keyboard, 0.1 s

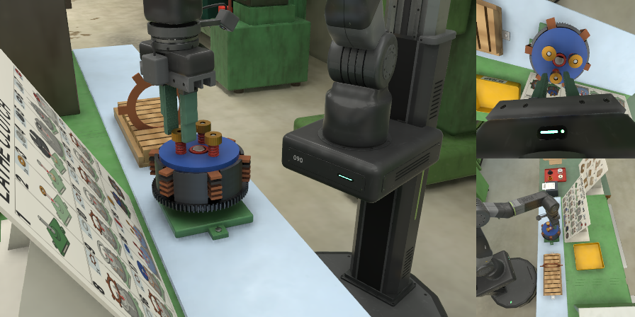R -83 287 696, 0 100 0, 68 0 -73, 31. Base. Camera 429, 0 43 90, 100 0 0

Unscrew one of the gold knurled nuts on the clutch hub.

> e12
